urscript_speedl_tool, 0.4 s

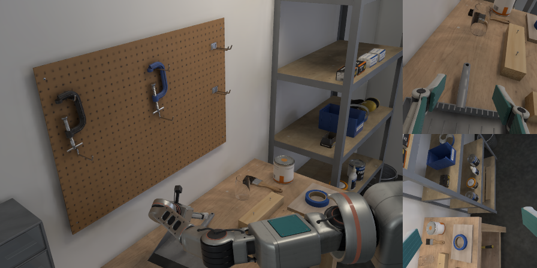R 926 525 1335, -5 73 68, 82 42 -39, 144. L -62 1014 1317, 43 57 70, 85 2 -53, 75. Camera 1176, -2 44 90, 100 4 0

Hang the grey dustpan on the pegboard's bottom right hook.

speedl(in_tool([0.000, 0.000, 0.000, 0.00, 0.00, 0.00]), a=5) # right
rq_move(0) # right
speedl(in_tool([-0.045, -0.002, 0.055, 0.00, 0.01, -0.03]), a=5) # left
rq_move(122) # left
